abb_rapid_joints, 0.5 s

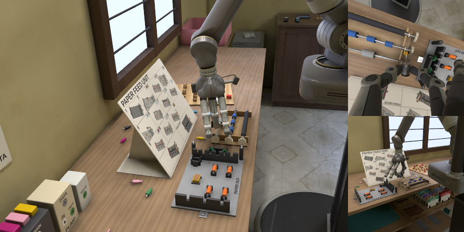R joints -27 30 2 117 -4 46 -100, 434 237 99, -15 4 -99, -34 94 9, 17, tips 0 -22 176, 30 119 162, 0 18 178, -30 119 162. Torso joints 782. Base. Camera 146 1275 686, 35 -81 -46, -93 -37 -6
MoveAbsJ [-26.8,30.3,2.2,117.2,-4.3,46.0,-99.6], vmax, fine, tool0;
g_MoveTo 16.8;
Set_thumb [0.0,-21.6,175.6];
Set_index [30.3,119.2,161.6];
Set_middle [0.0,18.5,178.0];
Set_ring [-30.3,119.4,161.6];
Set_torso [782.1];
Set_base [0.0,0.0,0.0];

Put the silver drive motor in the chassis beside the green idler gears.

MoveAbsJ [-32.8,39.2,10.3,102.0,-22.9,57.2,-129.2], vmax, fine, tool0;
g_MoveTo 2.3;
Set_thumb [0.0,-7.0,169.8];
Set_index [30.3,119.5,161.4];
Set_middle [0.0,-3.0,168.9];
Set_ring [-30.3,119.7,161.3];
Set_torso [783.3];
Set_base [-0.1,0.0,0.0];
